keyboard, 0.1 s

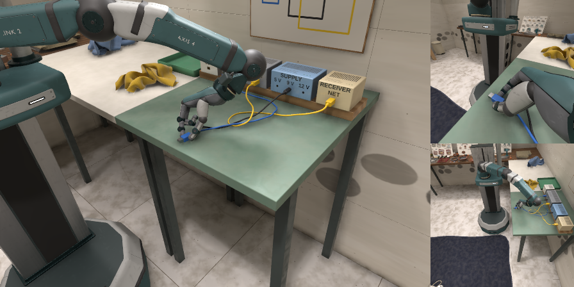R -100 403 641, -34 79 -51, -83 0 55, 5, tips 15 31 124, 16 59 125, 6 43 71. Base. Camera 417, -4 56 83, 100 7 0

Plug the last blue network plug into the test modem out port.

> r2 x5
